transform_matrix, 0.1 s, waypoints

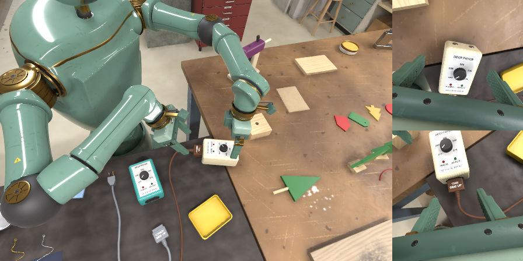R 482 -91 96, 51 22 -83, 39 -92 0, 66. L 614 -11 93, 4 -12 -99, 39 -91 13, 110. Camera 640 -396 668, -21 52 -83, 89 46 6
right matrix: 0.763 0.395 0.513 0.482 0.325 -0.919 0.223 -0.091 0.559 -0.003 -0.829 0.096; gripper: 0.066
left matrix: 0.920 0.390 0.042 0.614 0.393 -0.912 -0.118 -0.011 -0.008 0.125 -0.992 0.093; gripper: 0.110

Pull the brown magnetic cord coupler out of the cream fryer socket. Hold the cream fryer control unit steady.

right matrix: 0.742 0.409 0.531 0.484 0.333 -0.912 0.237 -0.087 0.582 0.001 -0.813 0.092
left matrix: 0.917 0.395 0.056 0.620 0.399 -0.908 -0.131 -0.014 -0.001 0.142 -0.990 0.089
